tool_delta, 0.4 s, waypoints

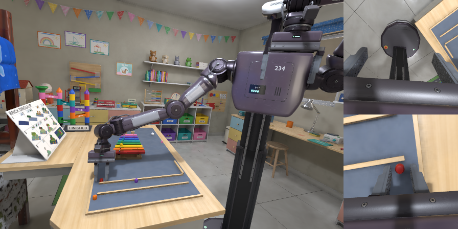R -273 459 676, 6 97 -25, -97 0 -24, 31. L 334 -39 504, 0 100 0, -90 0 43, 110. Base. Camera 484, 2 20 98, 100 -10 0

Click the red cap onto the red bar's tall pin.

R500498499500500500500 L500501500500500500500 B500500500
